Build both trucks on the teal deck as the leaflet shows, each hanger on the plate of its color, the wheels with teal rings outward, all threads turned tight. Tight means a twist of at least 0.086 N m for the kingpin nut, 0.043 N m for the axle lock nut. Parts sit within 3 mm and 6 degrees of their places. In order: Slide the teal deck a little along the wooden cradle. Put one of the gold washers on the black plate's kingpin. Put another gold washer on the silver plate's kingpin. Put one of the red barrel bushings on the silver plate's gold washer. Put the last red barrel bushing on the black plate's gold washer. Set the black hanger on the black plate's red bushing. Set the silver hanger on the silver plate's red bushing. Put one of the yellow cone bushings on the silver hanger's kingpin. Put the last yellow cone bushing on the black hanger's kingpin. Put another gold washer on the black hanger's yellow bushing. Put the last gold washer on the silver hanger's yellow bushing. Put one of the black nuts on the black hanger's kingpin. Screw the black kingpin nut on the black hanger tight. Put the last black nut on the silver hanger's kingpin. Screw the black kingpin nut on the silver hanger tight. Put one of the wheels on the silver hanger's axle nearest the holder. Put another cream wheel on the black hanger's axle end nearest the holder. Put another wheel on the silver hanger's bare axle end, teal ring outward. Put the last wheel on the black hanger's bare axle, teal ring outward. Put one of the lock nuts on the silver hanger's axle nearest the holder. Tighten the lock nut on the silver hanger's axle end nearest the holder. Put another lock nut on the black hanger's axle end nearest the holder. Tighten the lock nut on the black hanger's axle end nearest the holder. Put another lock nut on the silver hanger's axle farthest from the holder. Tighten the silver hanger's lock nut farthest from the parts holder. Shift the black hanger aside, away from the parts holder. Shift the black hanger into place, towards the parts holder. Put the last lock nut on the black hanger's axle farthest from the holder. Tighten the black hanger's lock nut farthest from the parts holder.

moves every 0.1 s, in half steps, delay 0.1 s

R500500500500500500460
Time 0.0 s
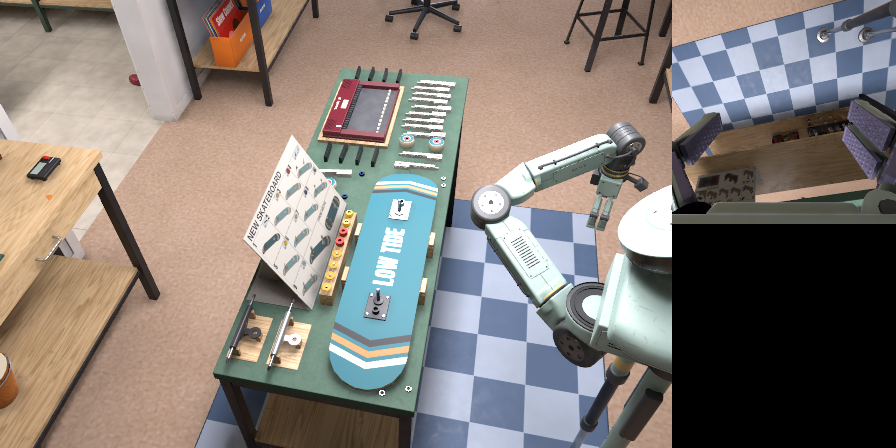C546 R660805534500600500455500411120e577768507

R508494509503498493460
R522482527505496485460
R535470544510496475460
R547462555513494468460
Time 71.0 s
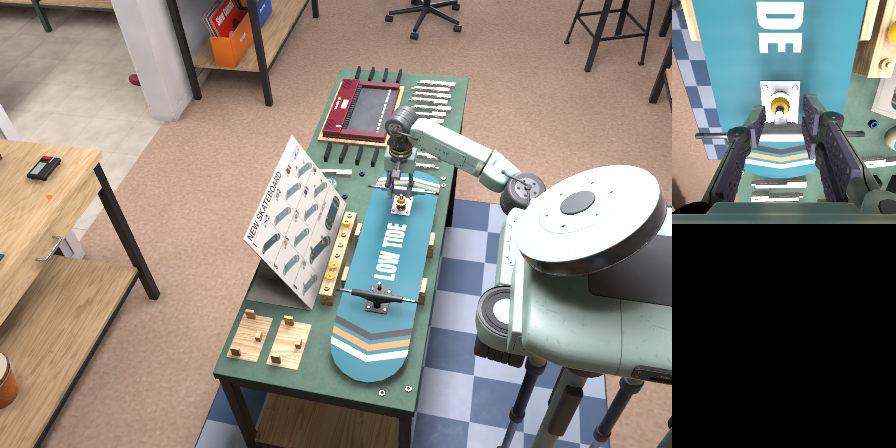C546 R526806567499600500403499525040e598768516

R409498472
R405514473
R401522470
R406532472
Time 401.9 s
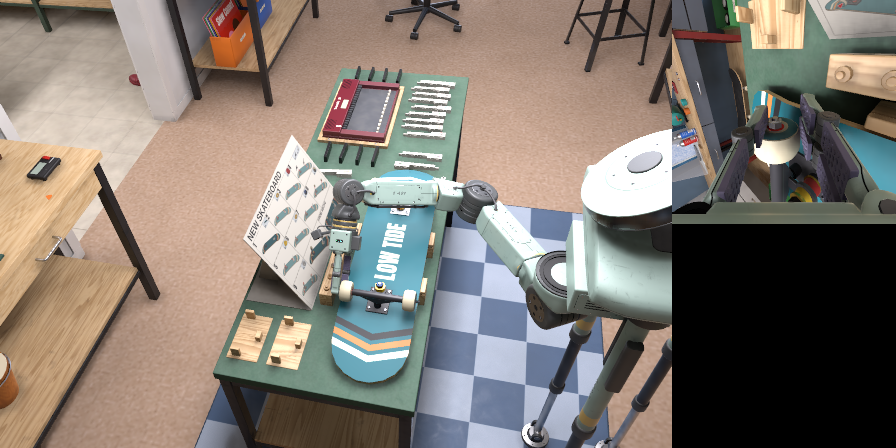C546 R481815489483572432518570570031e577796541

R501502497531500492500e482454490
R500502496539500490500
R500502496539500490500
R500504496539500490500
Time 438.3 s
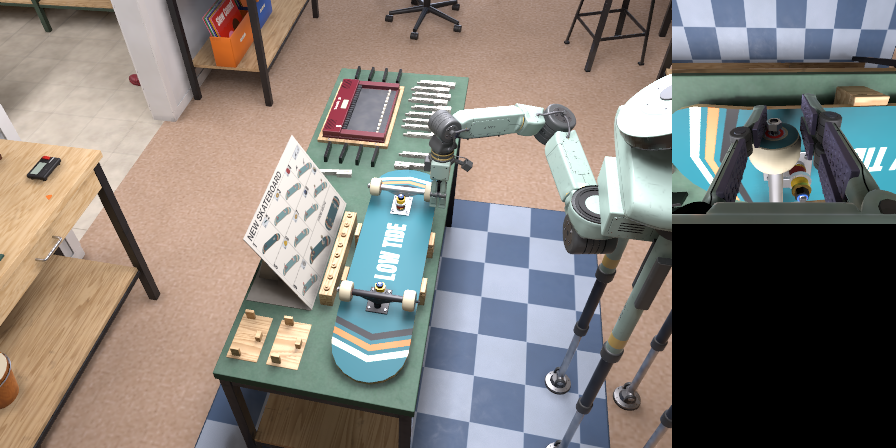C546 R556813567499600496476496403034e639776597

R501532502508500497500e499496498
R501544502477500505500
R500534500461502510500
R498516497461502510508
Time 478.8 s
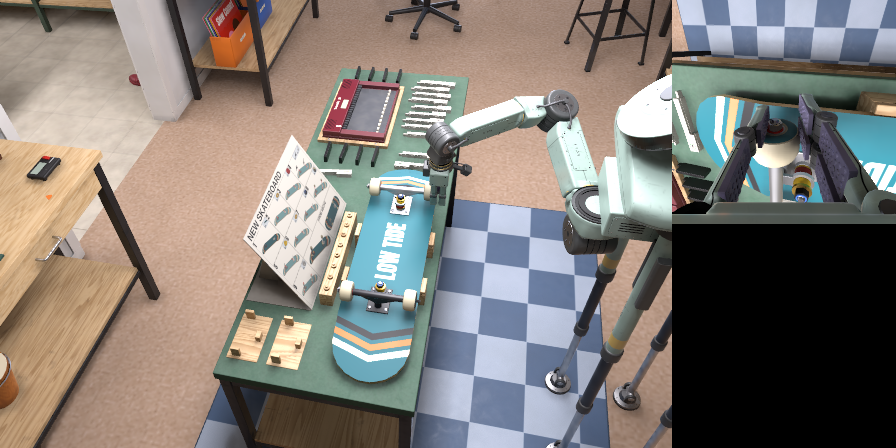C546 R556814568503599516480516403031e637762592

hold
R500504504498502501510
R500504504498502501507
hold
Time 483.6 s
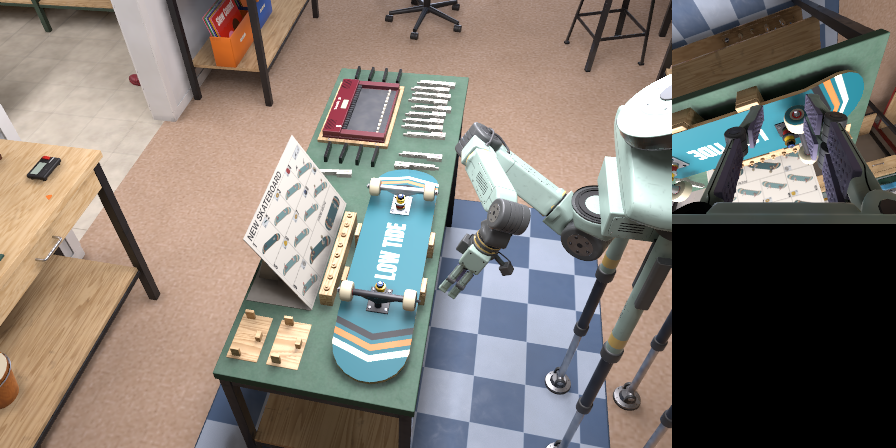C546 R553794473461592502449481416044e578761559

R500500500459600502500
R497502502461600501500
R475508509472572497500e508494505
R450514518485540488500e492518505
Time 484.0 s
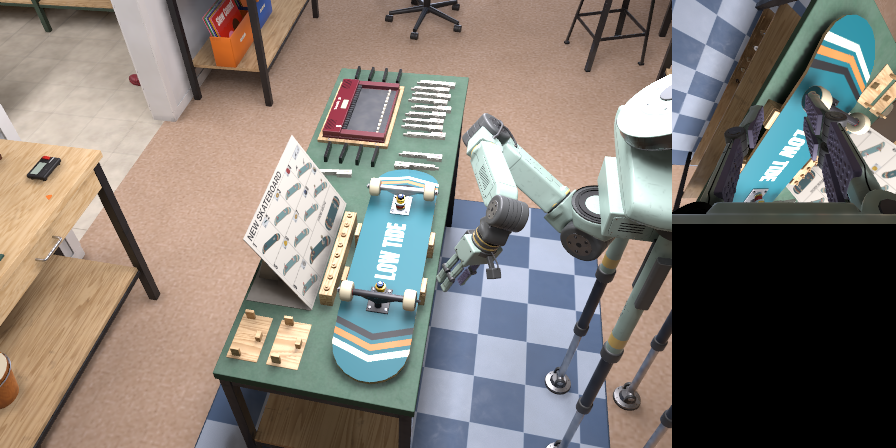C546 R552793473462593503410464474044e582755560

R424522527493526481500
R410526533493526478500
R400530537492528477500
R400530537492528477500
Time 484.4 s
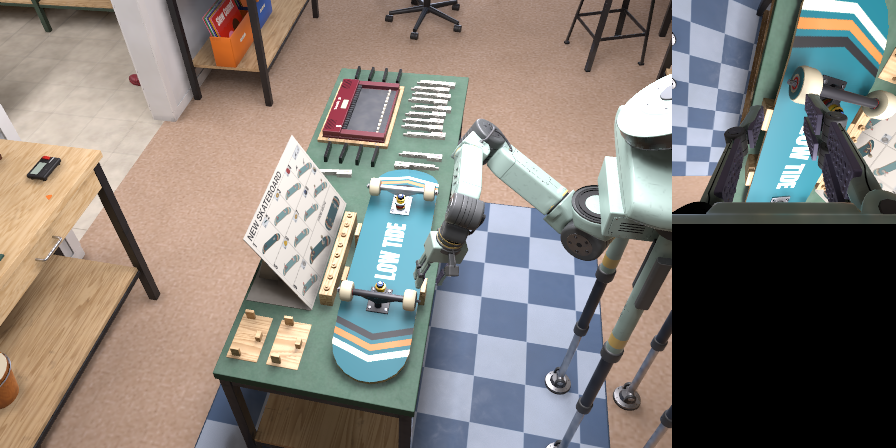C546 R536798479477597504403477496044e580760560

R400528537492530477500
R404528535493528478500
R417524529494524480500
R436518522496518486500
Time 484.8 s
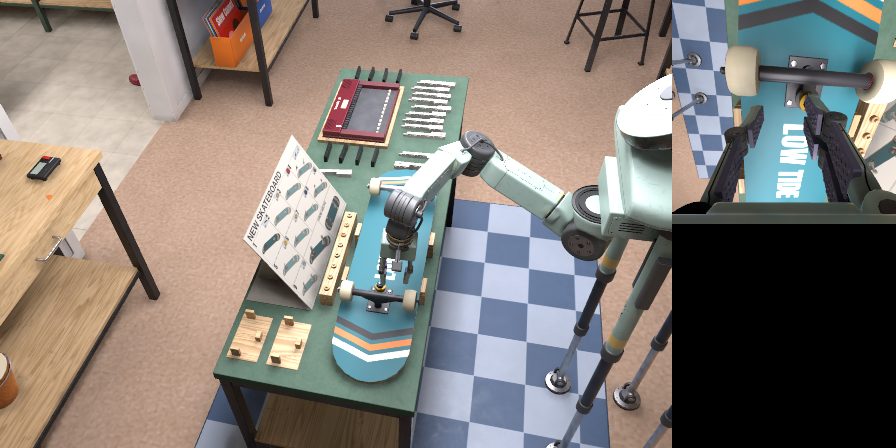C546 R516804487495600501402495517044e574765556

R465510512498510494500
hold
R500500500
hold
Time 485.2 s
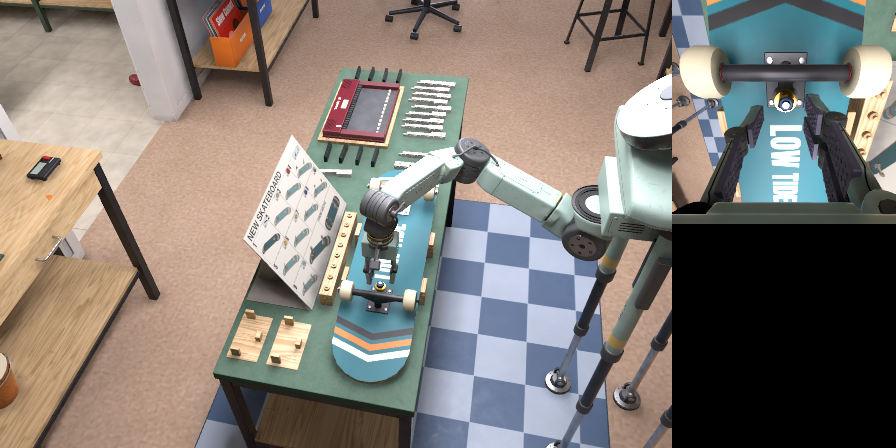C546 R510806489500600500403500524044e570768552

R499502498500500500500
R497522495
R496542493500502500500
R497552495
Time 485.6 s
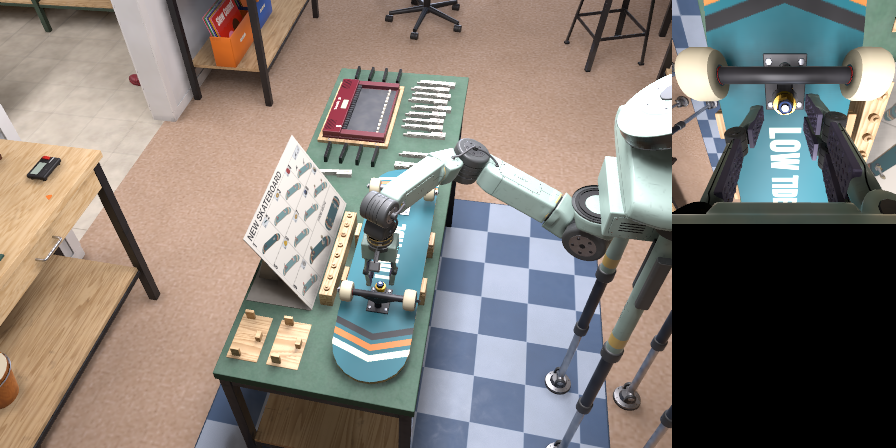C546 R509809488500600500403500524044e570769552

R499546498
R500530500
hold
hold
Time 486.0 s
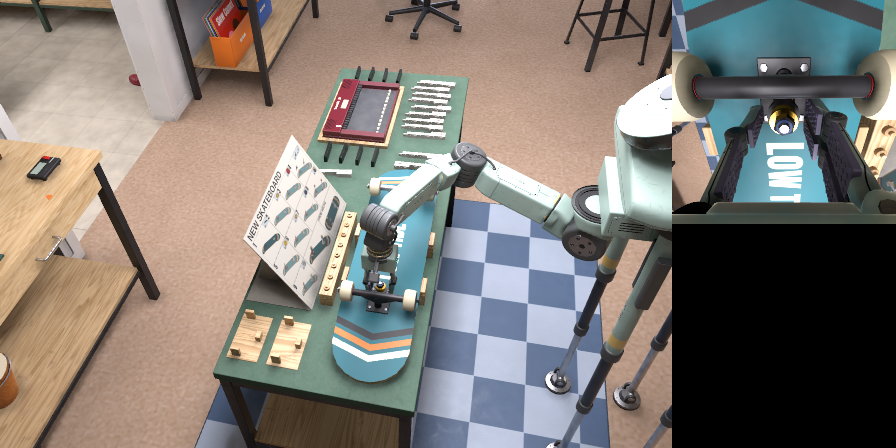C546 R509817488500600500403500525044e569773553

R500498500498500501460
R500498500498500501460
R500500500500500500460
R500500500500500500463
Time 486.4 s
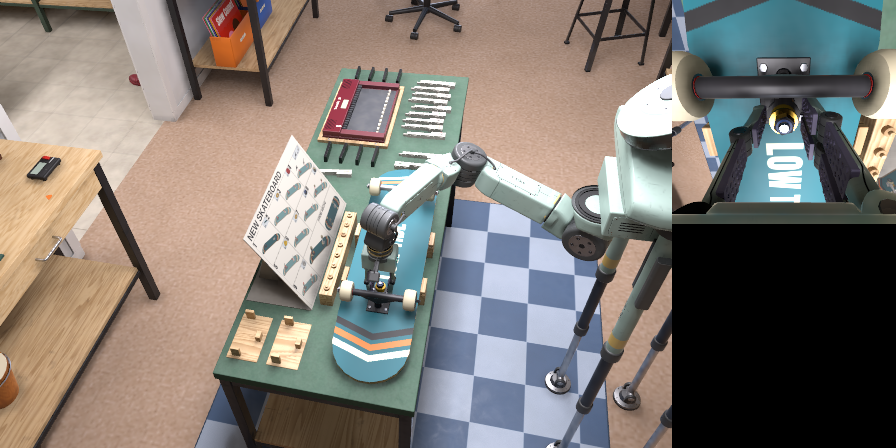C546 R509816488500600499403500525034e569773553

hold
hold
hold
hold
R498488504498500501500
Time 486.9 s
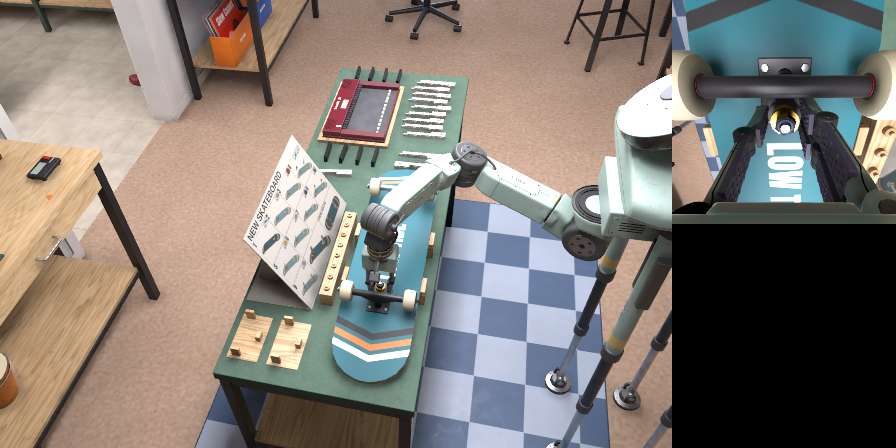C546 R509816488500600499403500525032e569773553

R499476506494500502500
R501464509492500503500
R502460511492500503500
R502458511492500503500
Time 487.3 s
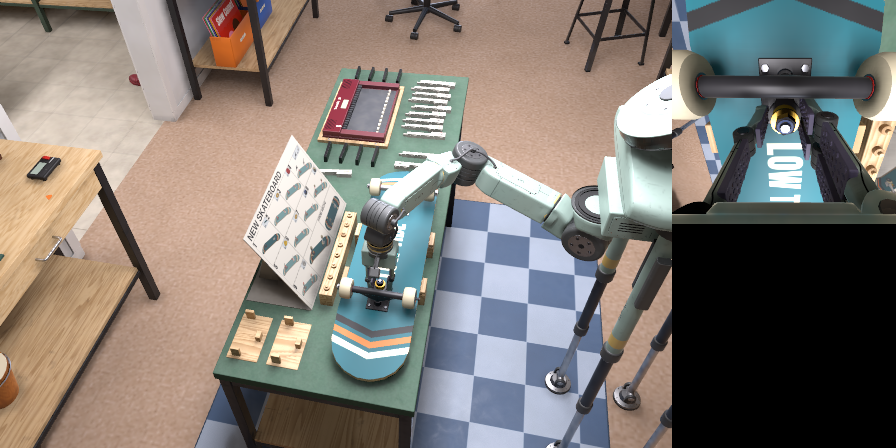C546 R509814489499600496403500524032e570773555

R503456508
R503460505497500502500
hold
hold
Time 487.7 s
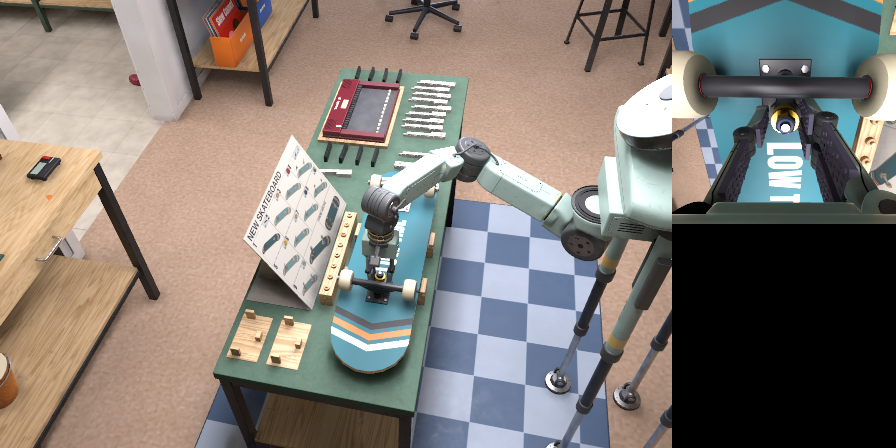C546 R509808490498600492403500524032e572771557

hold
hold
R502488499
hold
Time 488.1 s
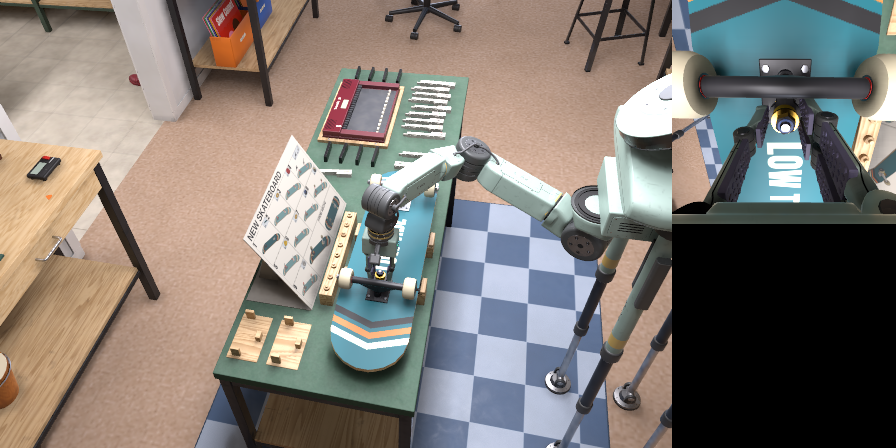C546 R509807491498600492403500524032e572771557

hold
R520488494500496500500
R540488492500492500500
R550488490498490501500
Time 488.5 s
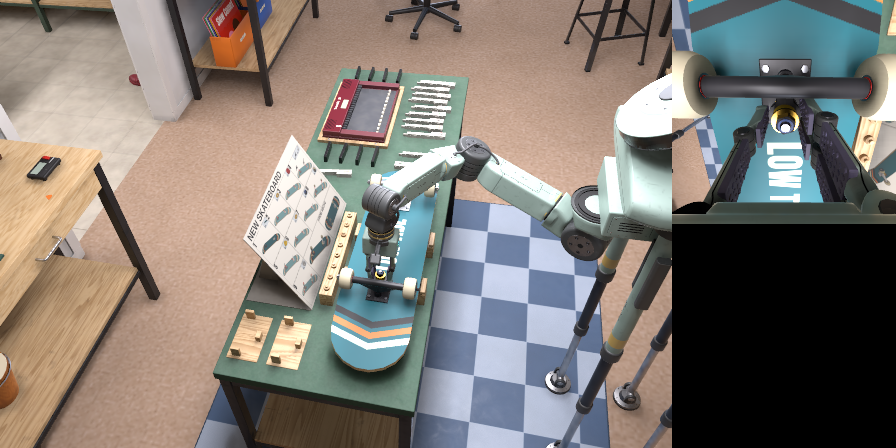C546 R510807490498600492403500523032e573771557

R551488491498490501500
R550488492500490500500
R550490492500490500500
R551490494500490500500e511508517
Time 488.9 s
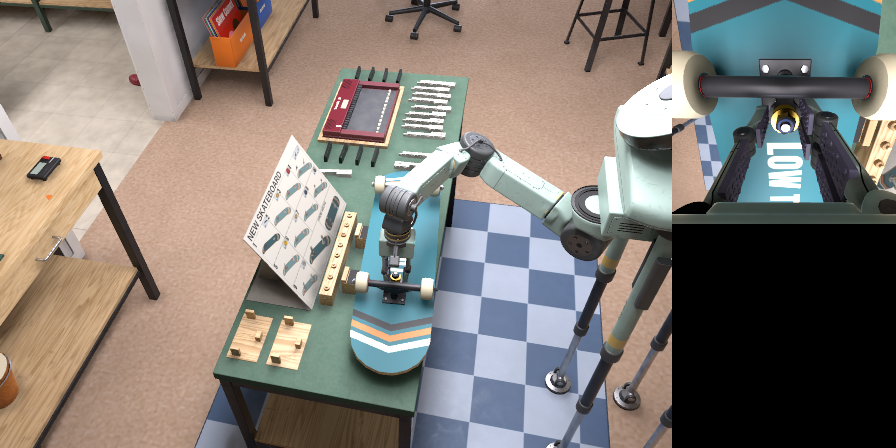C546 R520807488498600492401500516032e576771561

R549490495500490500500e511508517
R543496494502492496500e505504508
R535502492504492495500
R518510491505496492500
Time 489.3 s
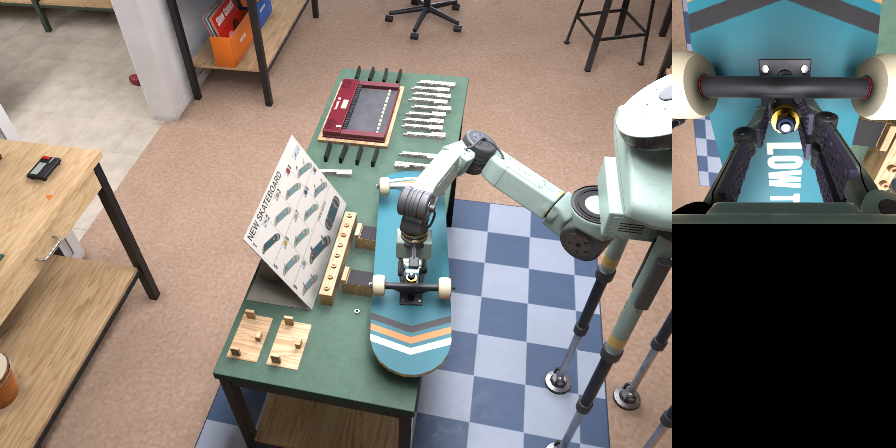C546 R530808487499600492400500509032e578772565

R505514490505498492500
R498514489506500491500
R496512490506500494500
R497508492502500496500
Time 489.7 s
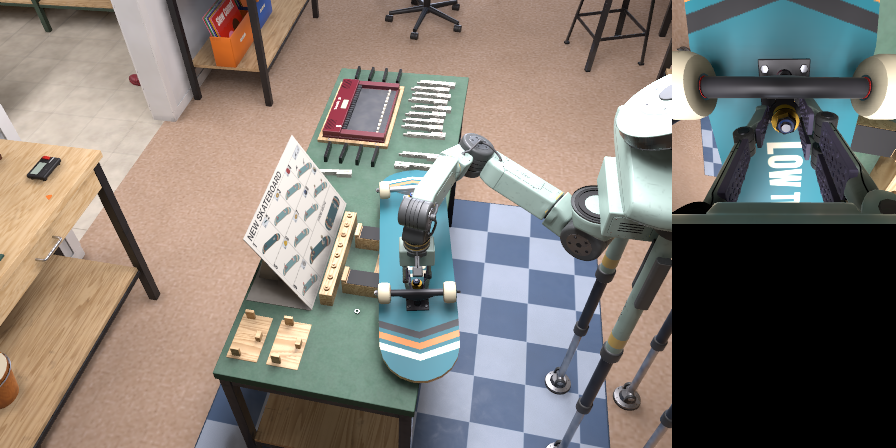C546 R532812485504600497400504507032e575773562

hold
hold
R500508496499500498512
hold
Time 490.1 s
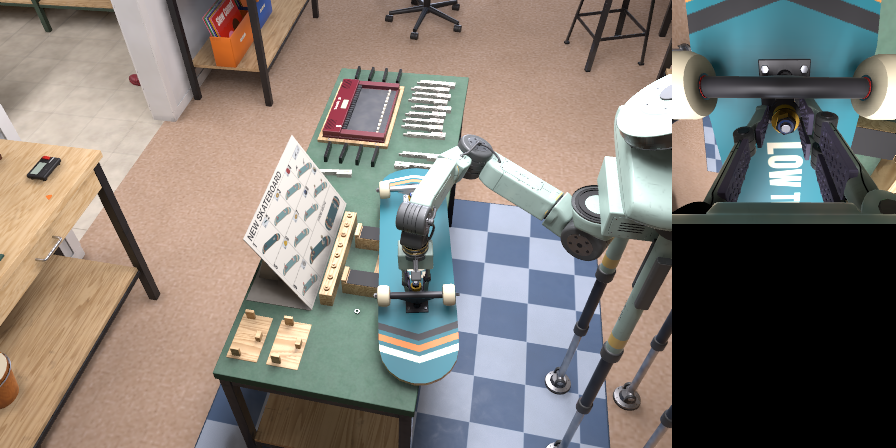C546 R532813485505600498400505508032e574773561

hold
R500504500
hold
hold
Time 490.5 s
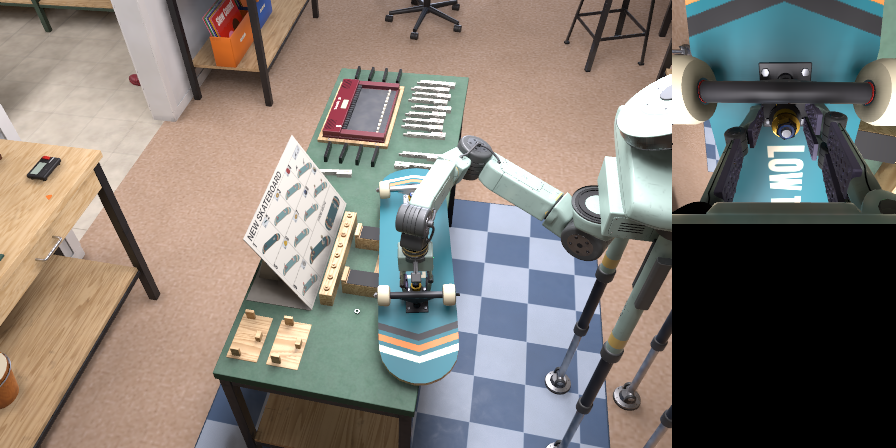C546 R532814484506600498400506507044e574773561

hold
hold
hold
hold
hold
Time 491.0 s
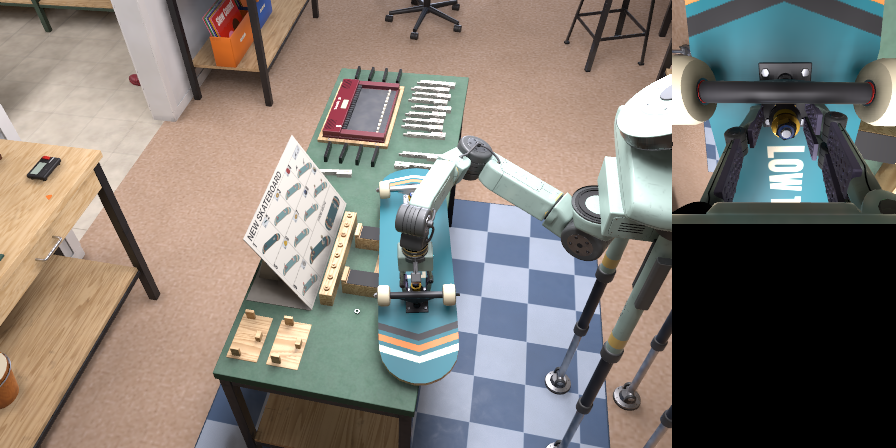C546 R532814484506600498400506507044e574773561

R498478501
R497456502
R488440503500502500500
R474436504500506500478
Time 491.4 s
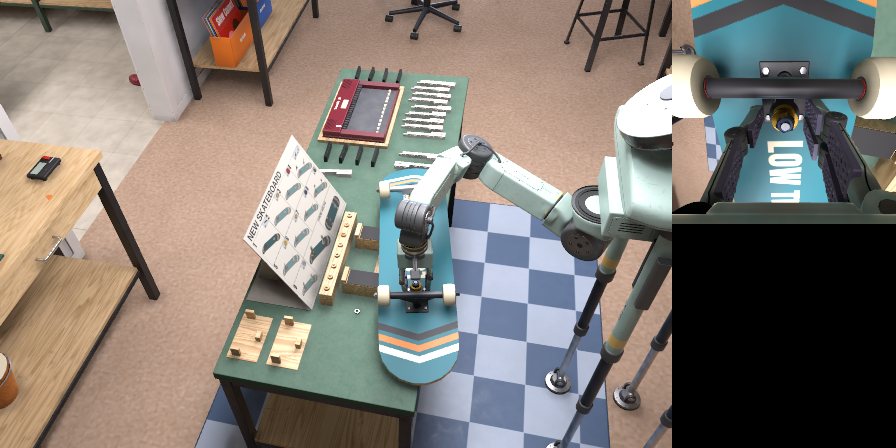C546 R531810485506600498400506508044e574771560

R447440510503516501500
R422446516503526501500
R406456519502532503500
R403470519502536503500
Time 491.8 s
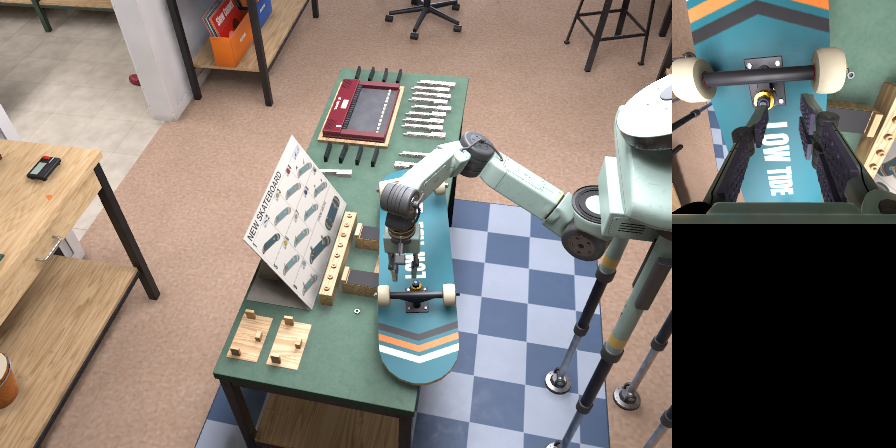C546 R522797486506600498402506518030e573765554

R411504513503538505500
R426538507503538505500
R442574501503536505500
R455596496502534503500
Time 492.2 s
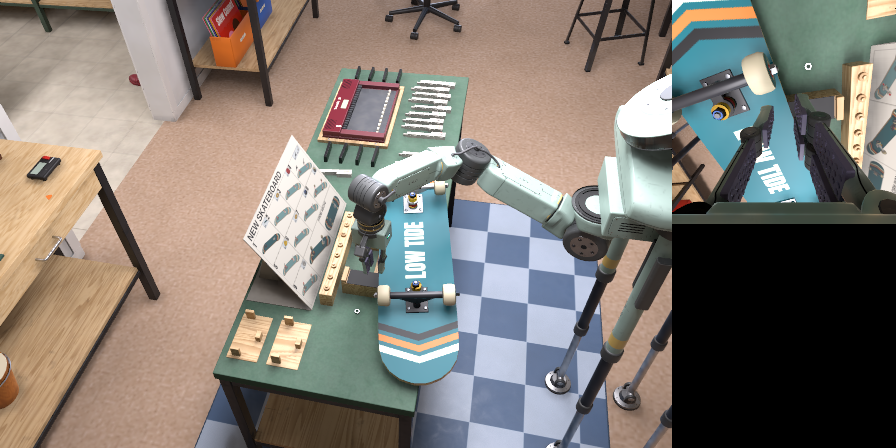C546 R504797489503600499410504543022e568764544

R464606492500532504500
R468606494500532504500
R475590494502526503500
R481568496502520503500
